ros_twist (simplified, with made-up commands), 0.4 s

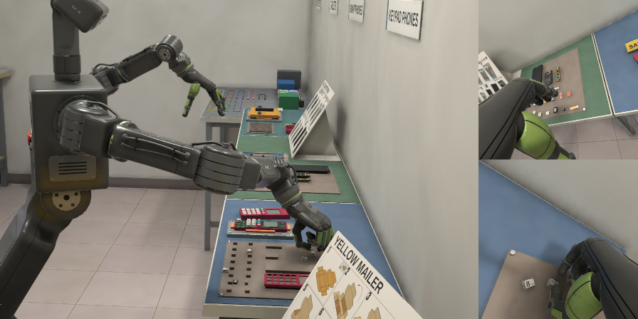R 576 -264 894, 0 0 -100, 82 -57 0, 5, tips 17 32 107, 18 62 108, 6 44 74, -10 40 66, -21 39 59. L 448 305 1144, 0 0 -100, -100 0 0, 96, tips 15 12 123, 21 -106 124, 4 -106 125, -13 -107 122, -28 -104 102. Base. Camera -83 -1639 1505, 31 92 -24, 95 -31 3

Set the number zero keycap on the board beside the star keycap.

right_twist: {linear: {x: 0.000, y: 0.002, z: -0.013}, angular: {x: 0.00, y: 0.00, z: 0.00}}
right_gripper: {position: 0.005}
right_thumb: {thumb_x: 0.000, thumb_y: 0.000, thumb_z: 0.000}
right_index: {index_x: 0.000, index_y: 0.000, index_z: 0.000}
right_middle: {middle_x: 0.000, middle_y: 0.000, middle_z: 0.000}
right_ring: {ring_x: 0.000, ring_y: 0.000, ring_z: 0.000}
right_little: {little_x: 0.000, little_y: 0.000, little_z: 0.000}
left_twist: {linear: {x: 0.000, y: 0.000, z: 0.000}, angular: {x: 0.00, y: 0.00, z: 0.00}}
left_gripper: {position: 0.096}
left_thumb: {thumb_x: 0.000, thumb_y: 0.000, thumb_z: 0.000}
left_index: {index_x: 0.000, index_y: 0.000, index_z: 0.000}
left_middle: {middle_x: 0.000, middle_y: 0.000, middle_z: 0.000}
left_ring: {ring_x: 0.000, ring_y: 0.000, ring_z: 0.000}
left_little: {little_x: 0.000, little_y: 0.000, little_z: 0.000}
cmd_vel: {linear: {x: 0.000, y: 0.000}, angular: {z: 0.000}}
